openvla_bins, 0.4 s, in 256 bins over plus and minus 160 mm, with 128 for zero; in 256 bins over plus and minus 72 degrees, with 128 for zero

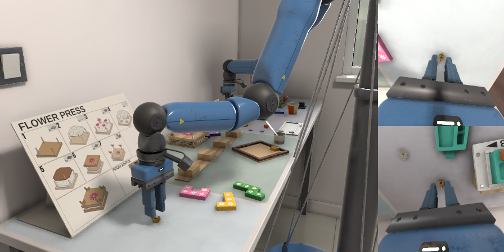R 223 -105 1834, 2 96 28, -43 26 -87, 22. L -82 198 794, 2 96 28, -61 23 -76, 22. Base. Camera 443, -2 -96 -27

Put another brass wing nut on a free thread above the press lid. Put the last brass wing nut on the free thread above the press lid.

129 136 130 128 128 128 37 128 136 131 128 128 128 38 128 128 128
